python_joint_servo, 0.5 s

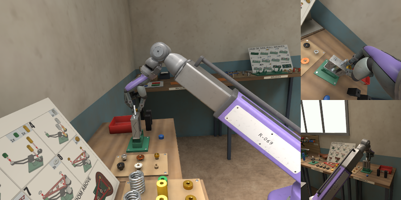R joints 40 129 157 14 -94 -18, 543 -336 962, 0 0 -100, 96 -29 0, 7, tips 15 36 122, 24 57 122, 6 58 123, -8 29 69, -16 30 60. Torso joints 263. Base. Camera 632 365 1181, -20 -94 -26, -97 23 -9
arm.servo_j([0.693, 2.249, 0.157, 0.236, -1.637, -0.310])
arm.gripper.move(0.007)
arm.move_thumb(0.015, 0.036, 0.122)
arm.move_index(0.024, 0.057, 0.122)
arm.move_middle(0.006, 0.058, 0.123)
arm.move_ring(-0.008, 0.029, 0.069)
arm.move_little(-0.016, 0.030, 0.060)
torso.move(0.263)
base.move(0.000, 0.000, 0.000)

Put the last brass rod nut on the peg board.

arm.servo_j([0.693, 2.251, 0.159, 0.236, -1.639, -0.309])
arm.gripper.move(0.000)
arm.move_thumb(0.016, 0.047, 0.118)
arm.move_index(0.023, 0.053, 0.121)
arm.move_middle(0.006, 0.052, 0.120)
arm.move_ring(-0.008, 0.028, 0.064)
arm.move_little(-0.016, 0.031, 0.057)
